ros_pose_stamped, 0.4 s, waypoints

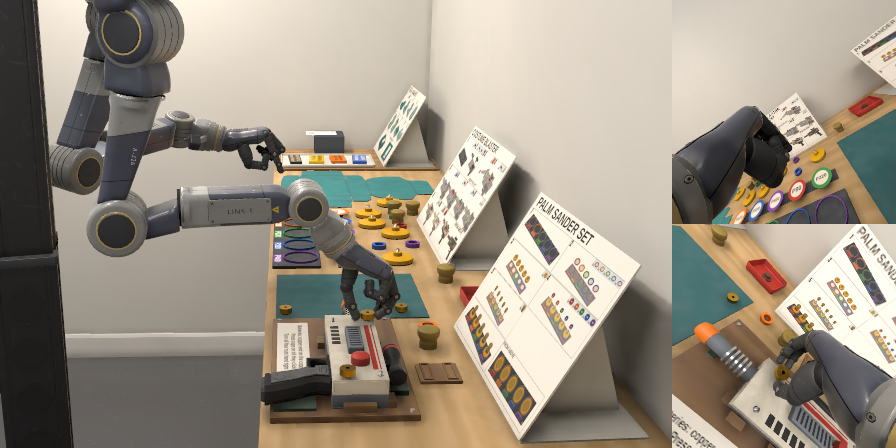R 445 -217 64, 0 0 -100, 100 -3 0, 25, tips 12 27 124, 24 67 125, 6 65 123, -10 41 57, -22 41 52. L 410 275 219, 62 -16 -76, -74 20 -65, 0, tips 21 -44 80, 17 -48 125, 6 -44 74, -10 -40 66, -22 -39 59. Base. Camera -36 -1525 614, 30 92 -27, 95 -30 1
right_pose: {position: {x: 0.4449, y: -0.2175, z: 0.0636}, orientation: {x: -0.717, y: -0.697, z: 0.001, w: 0.001}}
right_gripper: {position: 0.0248}
right_thumb: {thumb_x: 0.0122, thumb_y: 0.0266, thumb_z: 0.1235}
right_index: {index_x: 0.0238, index_y: 0.0673, index_z: 0.1251}
right_middle: {middle_x: 0.0058, middle_y: 0.0655, middle_z: 0.1228}
right_ring: {ring_x: -0.0100, ring_y: 0.0414, ring_z: 0.0565}
right_little: {little_x: -0.0221, little_y: 0.0407, little_z: 0.0516}
left_pose: {position: {x: 0.4105, y: 0.2750, z: 0.2192}, orientation: {x: -0.571, y: 0.746, z: -0.272, w: 0.210}}
left_gripper: {position: 0.0000}
left_thumb: {thumb_x: 0.0213, thumb_y: -0.0442, thumb_z: 0.0802}
left_index: {index_x: 0.0171, index_y: -0.0483, index_z: 0.1247}
left_middle: {middle_x: 0.0060, middle_y: -0.0437, middle_z: 0.0743}
left_ring: {ring_x: -0.0098, ring_y: -0.0401, ring_z: 0.0659}
left_little: {little_x: -0.0224, little_y: -0.0386, little_z: 0.0595}
base: {forward: 0.0000, left: 0.0000, turn_left: 0.000}

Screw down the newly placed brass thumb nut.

right_pose: {position: {x: 0.4455, y: -0.2175, z: 0.0638}, orientation: {x: -0.408, y: -0.913, z: 0.002, w: -0.001}}
right_gripper: {position: 0.0290}
right_thumb: {thumb_x: 0.0137, thumb_y: 0.0251, thumb_z: 0.1240}
right_index: {index_x: 0.0238, index_y: 0.0688, index_z: 0.1251}
right_middle: {middle_x: 0.0059, middle_y: 0.0684, middle_z: 0.1248}
right_ring: {ring_x: -0.0100, ring_y: 0.0403, ring_z: 0.0607}
right_little: {little_x: -0.0211, little_y: 0.0401, little_z: 0.0552}
left_pose: {position: {x: 0.4103, y: 0.2751, z: 0.2193}, orientation: {x: -0.571, y: 0.746, z: -0.272, w: 0.211}}
left_thumb: {thumb_x: 0.0209, thumb_y: -0.0443, thumb_z: 0.0808}
left_index: {index_x: 0.0167, index_y: -0.0485, index_z: 0.1243}
left_middle: {middle_x: 0.0062, middle_y: -0.0437, middle_z: 0.0745}
left_ring: {ring_x: -0.0098, ring_y: -0.0401, ring_z: 0.0658}
left_little: {little_x: -0.0224, little_y: -0.0387, little_z: 0.0597}
base: {forward: 0.0001, left: 0.0000, turn_left: 0.000}
